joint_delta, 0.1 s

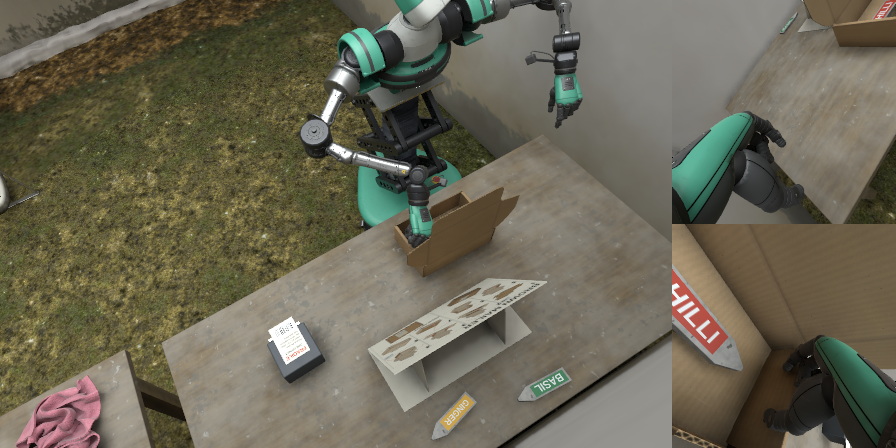R joints 80 59 -79 101 34 -76 40, 593 -341 845, -2 -47 -88, 100 -1 -1, 36, tips 15 12 125, 15 82 125, 6 43 74, -10 41 66, -21 39 59. L joints 86 81 -69 124 80 -62 19, 485 254 952, 1 2 -100, -90 43 0, 36, tips 15 -12 124, 15 -82 126, 7 -44 74, -10 -41 66, -21 -39 60. Torso joints 199. Base. Camera 1143 -727 2049, -52 15 -84, 46 88 -13

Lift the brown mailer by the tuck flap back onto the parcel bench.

R498566499479525572452501t499499500i500500501m500500500r500500499l501500500 L499499499500498500501501i500500500m500500500l500500500 B500500500
